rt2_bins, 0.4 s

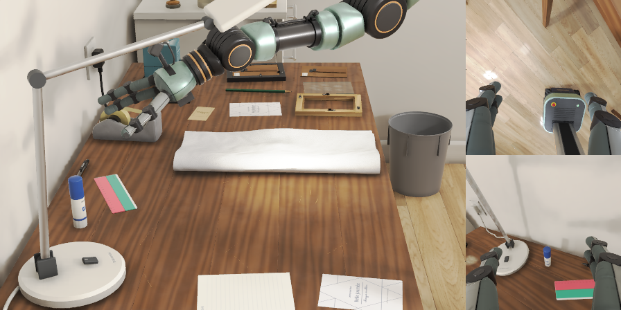R 833 -467 922, 86 -29 -41, -33 -94 -2, 126, tips 0 -75 146, 12 74 147, -12 74 146. L 544 237 800, 0 0 -100, 0 -100 0, 126, tips 0 75 145, 12 -74 147, -12 -74 147. Camera 1500 615 1429, -59 -69 -42, -75 66 -2

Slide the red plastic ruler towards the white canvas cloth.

0 128 129 94 128 128 128 0 128 128 128 128 128 128 128 128 128 128 128 94 128 128 128 0 128 128 128 128 128 128 128 128 128
